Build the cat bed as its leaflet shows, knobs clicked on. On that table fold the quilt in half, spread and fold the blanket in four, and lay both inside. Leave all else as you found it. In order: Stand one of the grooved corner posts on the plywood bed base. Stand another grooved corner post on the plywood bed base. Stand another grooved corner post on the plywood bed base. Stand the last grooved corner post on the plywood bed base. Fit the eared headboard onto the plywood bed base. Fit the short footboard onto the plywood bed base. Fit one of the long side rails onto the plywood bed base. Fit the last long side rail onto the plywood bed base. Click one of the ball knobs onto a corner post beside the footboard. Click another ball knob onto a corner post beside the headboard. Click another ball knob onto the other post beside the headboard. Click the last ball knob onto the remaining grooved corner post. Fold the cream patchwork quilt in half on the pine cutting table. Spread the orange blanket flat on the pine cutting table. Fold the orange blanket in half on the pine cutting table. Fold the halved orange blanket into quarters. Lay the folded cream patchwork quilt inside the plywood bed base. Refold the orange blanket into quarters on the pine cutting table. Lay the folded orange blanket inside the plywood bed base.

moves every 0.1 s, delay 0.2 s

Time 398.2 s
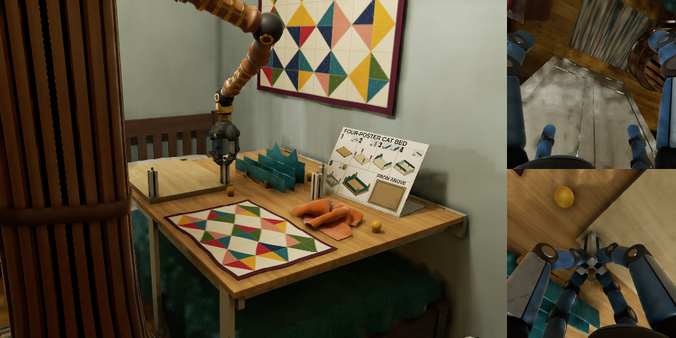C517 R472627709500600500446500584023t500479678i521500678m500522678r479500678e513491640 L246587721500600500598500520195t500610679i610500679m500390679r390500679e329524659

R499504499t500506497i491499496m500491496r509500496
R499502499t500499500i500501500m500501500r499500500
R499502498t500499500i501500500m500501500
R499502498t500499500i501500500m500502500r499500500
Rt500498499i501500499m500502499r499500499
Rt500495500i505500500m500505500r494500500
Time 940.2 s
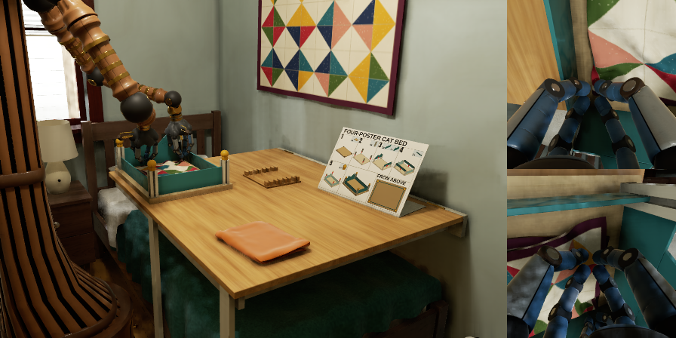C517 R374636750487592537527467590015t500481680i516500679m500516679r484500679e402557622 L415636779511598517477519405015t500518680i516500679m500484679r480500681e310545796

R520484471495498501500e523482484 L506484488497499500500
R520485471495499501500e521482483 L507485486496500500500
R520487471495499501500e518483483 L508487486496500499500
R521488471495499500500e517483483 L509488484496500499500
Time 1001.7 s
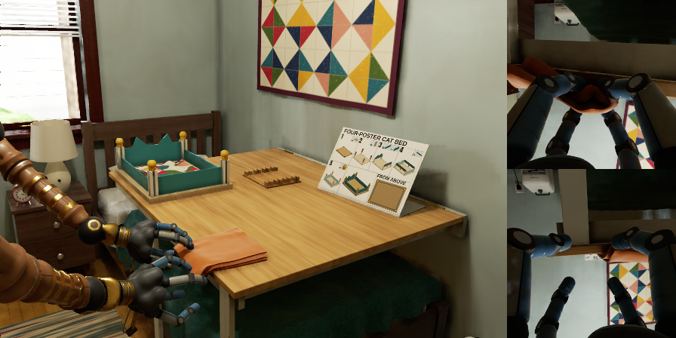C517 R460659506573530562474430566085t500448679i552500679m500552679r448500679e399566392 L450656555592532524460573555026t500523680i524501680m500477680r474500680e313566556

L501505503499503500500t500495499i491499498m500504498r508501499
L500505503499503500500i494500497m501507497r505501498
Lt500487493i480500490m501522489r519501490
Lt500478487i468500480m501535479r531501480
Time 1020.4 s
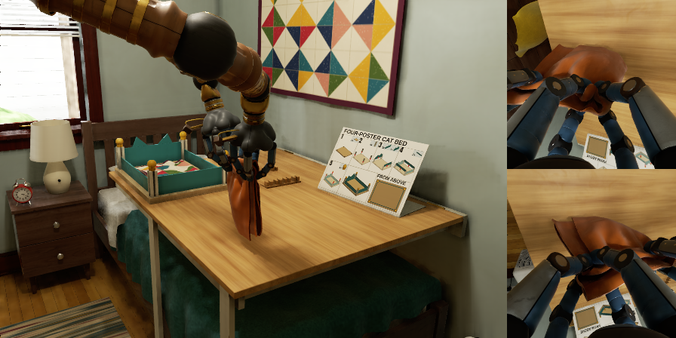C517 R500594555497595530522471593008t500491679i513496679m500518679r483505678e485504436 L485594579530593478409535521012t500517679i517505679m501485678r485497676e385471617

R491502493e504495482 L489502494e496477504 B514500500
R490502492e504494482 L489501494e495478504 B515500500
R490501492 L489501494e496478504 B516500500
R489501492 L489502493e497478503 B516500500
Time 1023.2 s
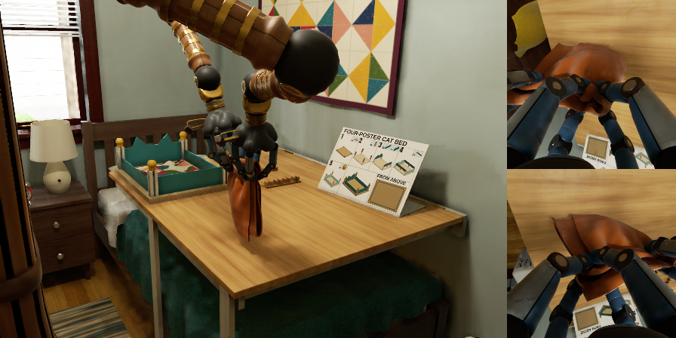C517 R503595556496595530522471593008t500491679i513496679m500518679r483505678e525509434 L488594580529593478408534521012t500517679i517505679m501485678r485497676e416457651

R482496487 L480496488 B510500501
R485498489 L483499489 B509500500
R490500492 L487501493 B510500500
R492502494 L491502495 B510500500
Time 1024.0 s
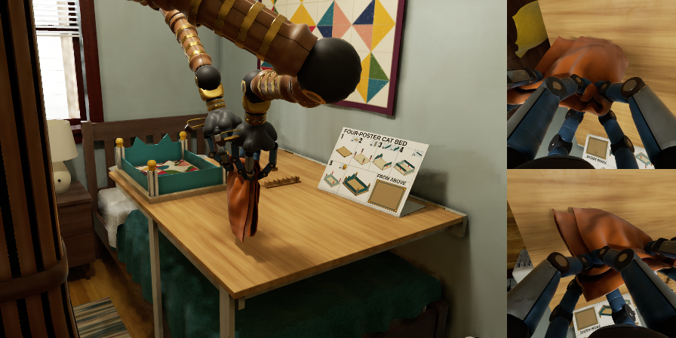C517 R502594555497595530522471593008t500491679i513496679m500518679r483505678e532512435 L487594580529593478408534521012t500517679i517505679m501485678r485497676e418464661

R491500493 L489500494e503494499 B509500500
R492500494e503495501 L491501496e502496499 B508500500
R494501495e503495501 L493501497 B507500500
R496501496e501498500 L494501497 B506500500
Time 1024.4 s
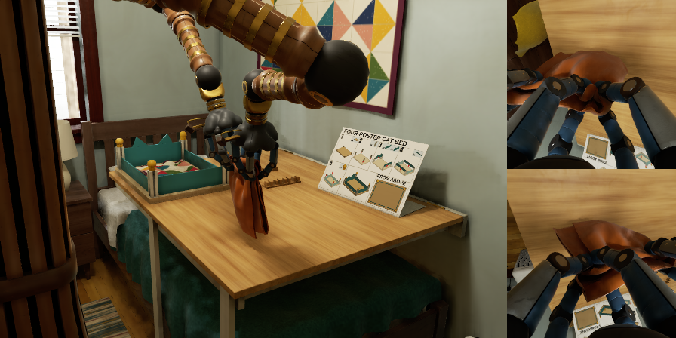C517 R501594555497595530522471593008t500491679i513496679m500518679r483505678e535512436 L486594580529593478408534521012t500517679i517505679m501485678r485497676e420465663

R496500496 L494501497 B506500500
R495500496 L494501497 B506501500
R495500496 L494501498 B505501500
R497501497 L495501499 B503500500
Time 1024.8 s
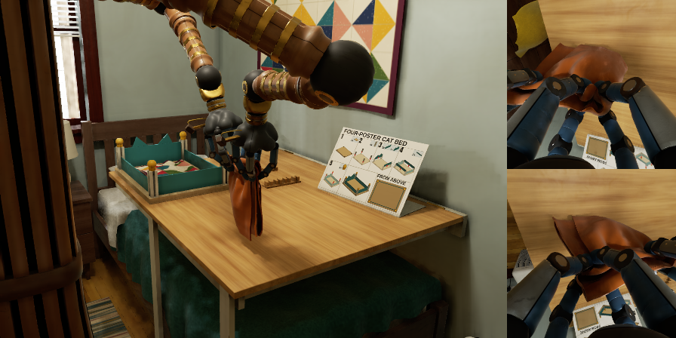C517 R502594555497595530522471593008t500491679i513496679m500518679r483505678e537512437 L487594580529593478408534521012t500517679i517505679m501485678r485497676e421467665

R498501498 L496500498 B503499500
R498500497 L497500498
L498501499 B501500500
L498501499
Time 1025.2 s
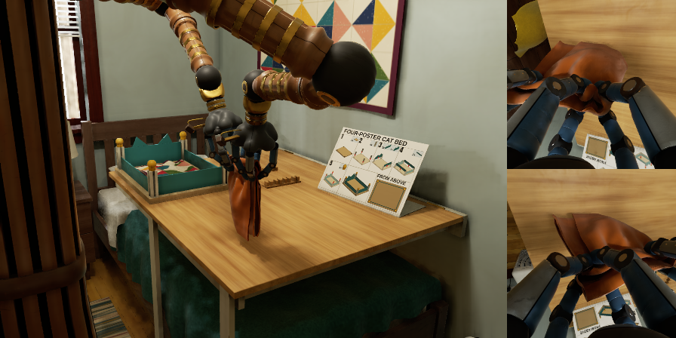C517 R502594556497595530522471593008t500491679i513496679m500518679r483505678e538513437 L487594580529593478408534521012t500517679i517505679m501485678r485497676e421467666

hold
hold
hold
hold
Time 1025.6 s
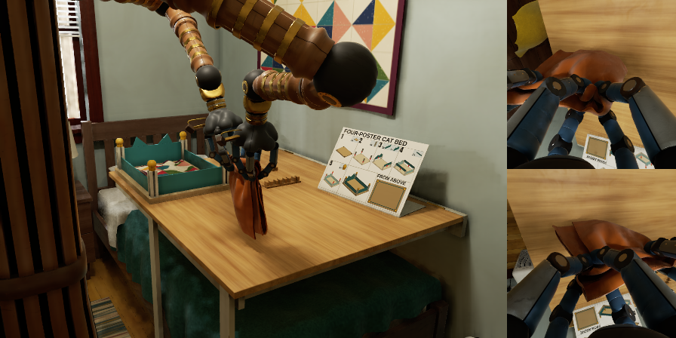C517 R502594555496595530522471593008t500491679i513496679m500518679r483505678e538513437 L487594580529593478408534521012t500517679i517505679m501485678r485497676e421467666

R499501499 L499501499500500500500
hold
hold
hold
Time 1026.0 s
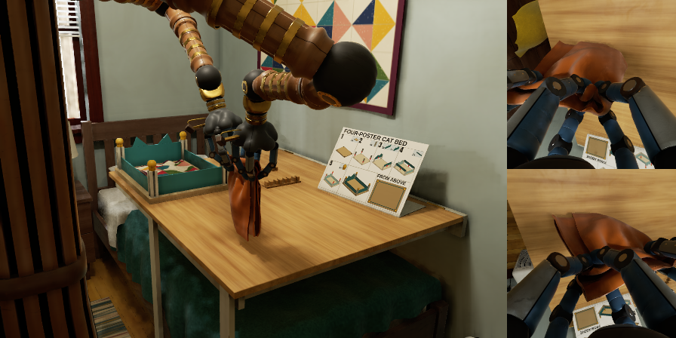C517 R501594555496595530522471593008t500491679i513496679m500518679r483505678e538513437 L487594580530593478408534521012t500517679i517505679m501485678r485497676e421468666

hold
hold
hold
hold
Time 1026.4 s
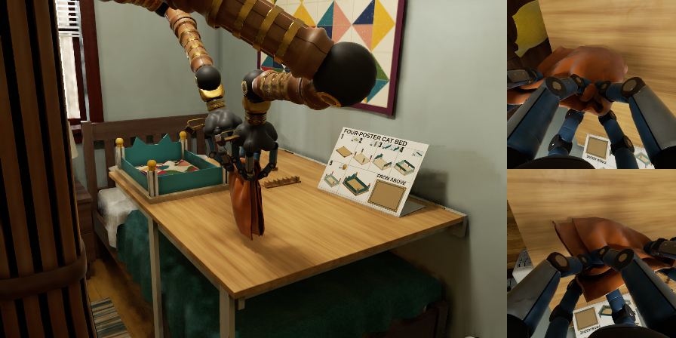C517 R501594556497595530522471593008t500491679i513496679m500518679r483505678e538513437 L487594580530593478408534521012t500517679i517505679m501485678r485497676e421468666

hold
hold
hold
hold
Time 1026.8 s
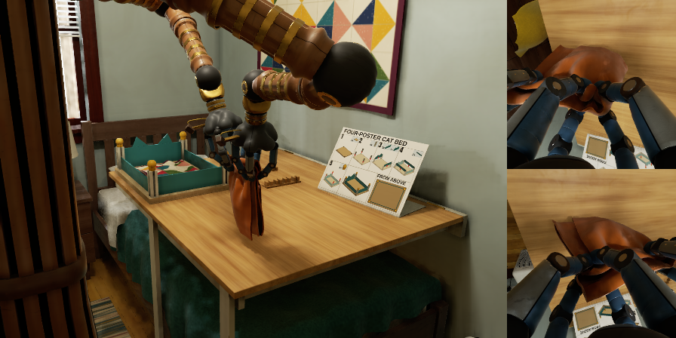C517 R501594556497595530522471593008t500491679i513496679m500518679r483505678e538513437 L487594580530593478408534521012t500517679i517505679m501485678r485497676e421468666

hold
hold
hold
hold
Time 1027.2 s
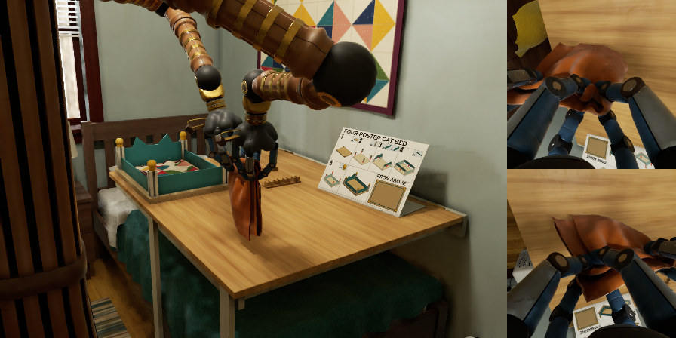C517 R501594556497595530522471593008t500491679i513496679m500518679r483505678e538513437 L487594580530593478408534521012t500517679i517505679m501485678r485497676e421468666

hold
hold
hold
hold
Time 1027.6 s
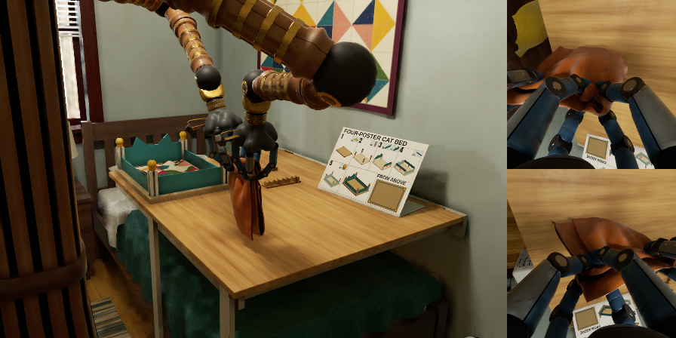C517 R501594556497595530522471593008t500491679i513496679m500518679r483505678e538513437 L487594580530593478408534521012t500517679i517505679m501485678r485497676e421468666

hold
hold
hold
hold
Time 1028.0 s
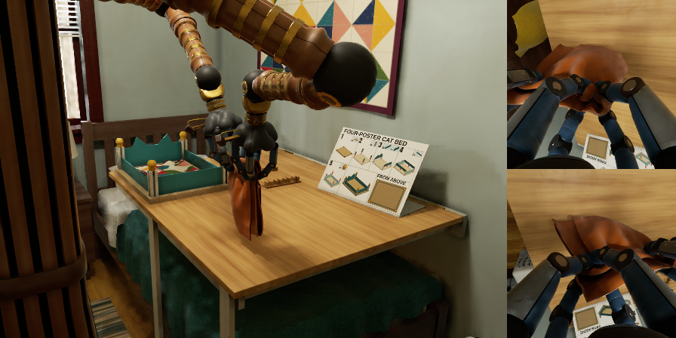C517 R501594556497595530522471593008t500491679i513496679m500518679r483505678e538513437 L487594580530593478408534521012t500517679i517505679m501485678r485497676e421468666

R497500497 L496500498
R494500495500500501500 L493500496499500501500
R490500493499500502500 L489501494499500502500
R486500491498500503500 L486501493499500503500
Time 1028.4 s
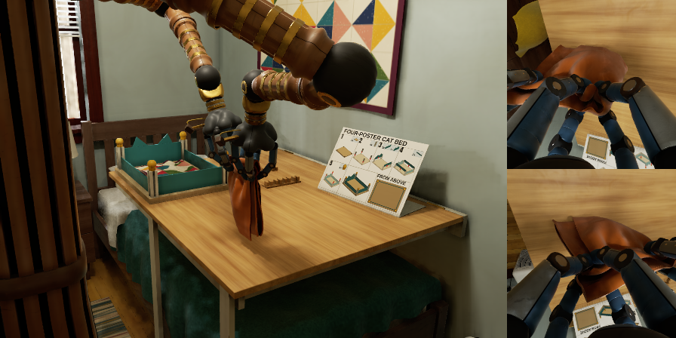C517 R500594555496595530522471593008t500491679i513496679m500518679r483505678e538513436 L486594579529593477408534521012t500517679i517505679m501485678r485497676e420468666

R484501488498500503500 L483501491498501504500
R483501487498500504500 L481501489498501504500
R483502487497500504500 L481502489498500505500e506491499
R484504487496500505500 L482505490497500506500e510490497
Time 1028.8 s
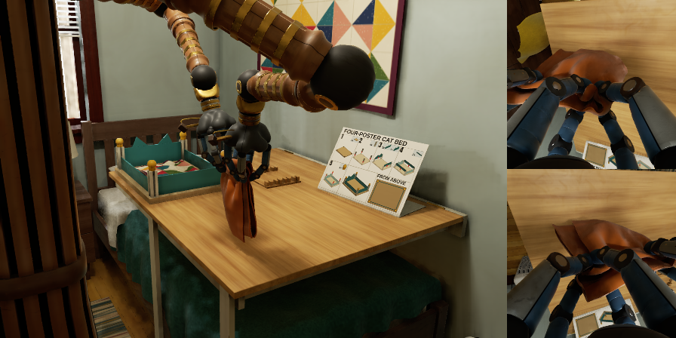C517 R494594551492596528523474594008t500491679i513496679m500518679r483505678e536515434 L479594575525594475407530521012t500518679i517505679m501485678r485497676e420469667

R487510489495499508500 L485510493495501508500e515487495
R492516493493499510500 L490516496494501510500e518489494
R501518499494500509500 L499518501495500509500e516495494
R508518504495500507500 L506519505496500508500e512502495
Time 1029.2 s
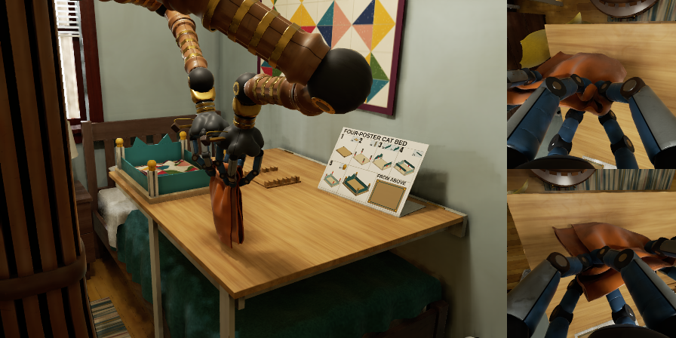C517 R487598546481596521525484595008t500491679i513496679m500518679r484505678e536516435 L472598571514594469404521519012t500518679i517505679m501486678r486497676e424468665

R511517506496500505500 L510518509497500506500e507508496
R513516507497500504500 L511516510497500504500t500474483e501512498
R514514507498500504500 L512515509497500504500e497517499
R515514508498500503500 L513514510498500504500e493521500
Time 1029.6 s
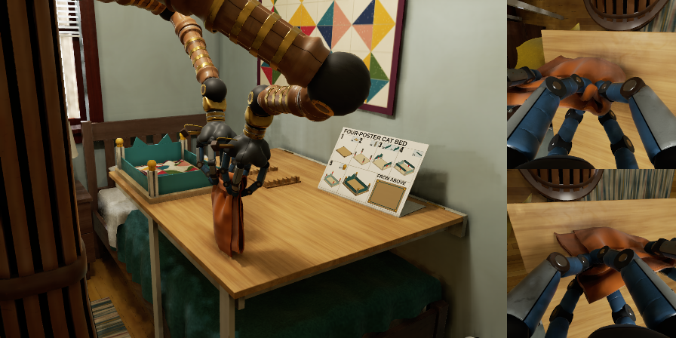C517 R491605549474595517526491596008t500491679i513495679m500518679r484505678e536517438 L476605574507593464403514518012t500518679i517506679m501486678r486497676e426471664

R515514508498500503500 L513514510498501503500e492524499
R515513509498500503500 L513514511498501503500e498519497
R516512509498500502500 L514513511499500503500e503513496
R516512509498500502500 L514512511499500503500e505512495
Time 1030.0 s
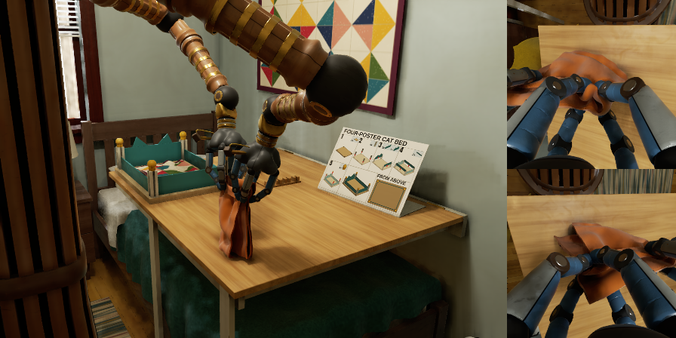C517 R497611552469594514527495596008t500491679i513495679m500518679r484505678e536518443 L482610577502592460402510518012t500518679i517506679m502486678r486497676e423481663

R516512508498500503500 L514512510499500502500
R516512509 L514512511499500502500
R517512509499500502500 L515512511499500502500
R516511509499500502500 L514512511499500502500
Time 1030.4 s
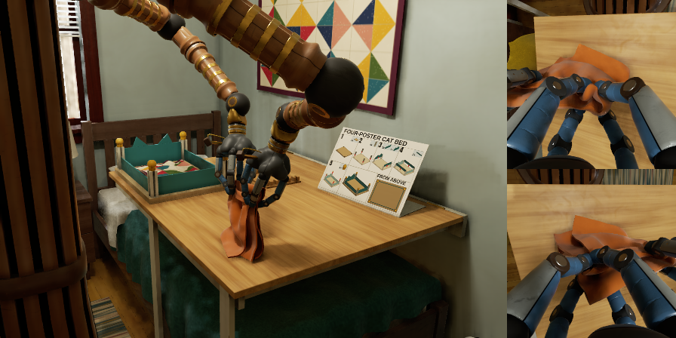C517 R505617557465593511527499596008t500491679i513495679m500518679r484505677e536520450 L490616582498591458402506517012t500518679i517506679m502486678r486497676e425489661

R515510508499500501500e502499517 L513511510499500502500
R512509507499500501500 L512509509499500502500
R510506505499500501500 L508507507
R507505503 L505505505
